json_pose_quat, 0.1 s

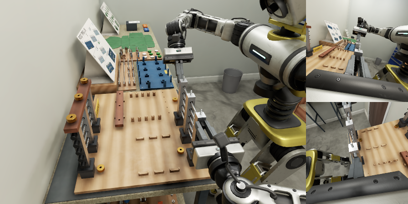R 352 -76 1054, 0 68 -73, 100 -1 -1, 0. L 353 191 1050, 1 -100 -1, -100 -1 0, 14. Base. Camera 538 584 1419, -10 -82 -57, -99 12 -1
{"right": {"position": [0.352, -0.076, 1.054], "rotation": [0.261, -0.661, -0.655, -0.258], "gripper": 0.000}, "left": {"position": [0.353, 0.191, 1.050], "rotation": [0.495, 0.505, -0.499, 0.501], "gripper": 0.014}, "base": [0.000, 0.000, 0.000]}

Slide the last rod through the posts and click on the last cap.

{"right": {"position": [0.351, -0.067, 1.053], "rotation": [0.273, -0.653, -0.654, -0.269]}, "left": {"position": [0.350, 0.182, 1.050], "rotation": [0.499, 0.501, -0.499, 0.501], "gripper": 0.000}}
